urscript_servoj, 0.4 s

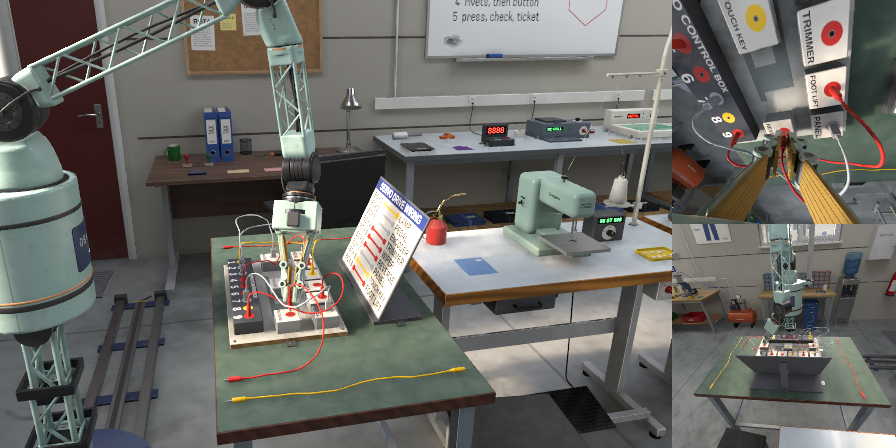R joints 0 61 113 120 -33 -11, 656 -157 898, -17 -47 -87, 94 -35 0, 10. Torso joints 346. Base. Camera 489 -1459 1556, 20 92 -34, 98 -21 0
servoj([-0.0010, 1.0571, 1.9736, 2.0936, -0.5681, -0.1923])
rq_move(241)
set_torso([0.346])
set_base([0.000, 0.000, 0.0000])

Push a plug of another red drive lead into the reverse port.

servoj([-0.0003, 1.0723, 1.9667, 2.0816, -0.5644, -0.1790])
rq_move(246)
set_base([0.000, 0.000, -0.0001])
